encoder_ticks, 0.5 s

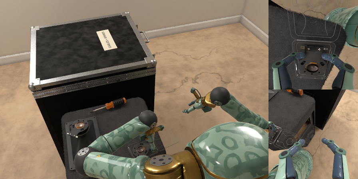R joints 36 33 -31 132 40 -91 110, 398 -71 853, 52 36 -77, 57 -82 0, 33, tips 0 -23 97, 0 22 97. L joints 61 47 -75 121 -117 89 -100, 336 112 750, 2 -5 -100, -99 -17 -1, 28, tips 0 20 84, 0 -18 85. Torso joints 279. Camera -203 299 1617, 70 -17 -70, -27 -96 -3
2454,2419,1694,3554,2502,1007,3297,33,0,-23,97,0,22,97,2746,2580,1197,3423,713,3060,909,28,0,20,84,0,-18,85,279

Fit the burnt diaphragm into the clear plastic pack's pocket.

2454,2420,1694,3554,2502,1007,3297,33,0,-22,97,0,22,98,2756,2549,1170,3403,691,3110,926,13,0,14,82,0,-8,81,279
